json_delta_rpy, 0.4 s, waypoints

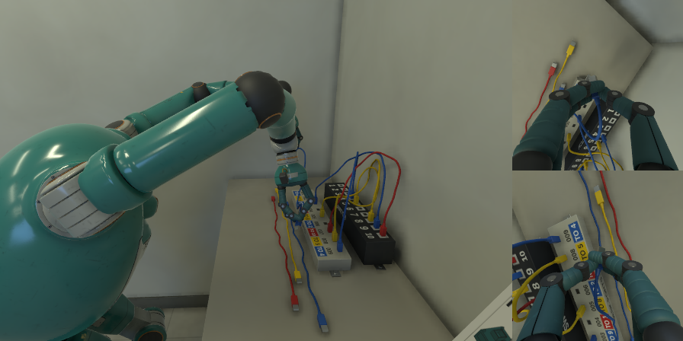R 543 -104 102, 7 -34 -94, -82 51 -25, 0, tips 0 -7 142, 12 -5 142, -12 15 147. L 682 240 186, 25 9 -96, 95 18 27, 0, tips 0 9 144, 12 2 142, -12 -14 147. Base. Camera 226 -723 479, 29 90 -33, 95 -31 -1

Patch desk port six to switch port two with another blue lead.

{"right": {"position": {"x": 29.5, "y": 23.8, "z": 23.2}, "rotation": {"roll": 12.5, "pitch": -14.6, "yaw": -15.5}, "thumb": {"thumb_x": 0.0, "thumb_y": 25.0, "thumb_z": -16.4}, "index": {"index_x": 0.0, "index_y": -15.5, "index_z": -10.0}, "middle": {"middle_x": 0.0, "middle_y": -29.2, "middle_z": -15.6}}, "left": {"position": {"x": 18.0, "y": -78.2, "z": 67.1}, "rotation": {"roll": -21.2, "pitch": -6.2, "yaw": 16.0}, "thumb": {"thumb_x": 0.0, "thumb_y": -9.7, "thumb_z": -4.4}, "index": {"index_x": 0.0, "index_y": 1.8, "index_z": -0.2}, "middle": {"middle_x": 0.0, "middle_y": 17.8, "middle_z": -7.9}}, "base": {"forward": 0.1, "left": 0.0, "turn_left": 0.0}}
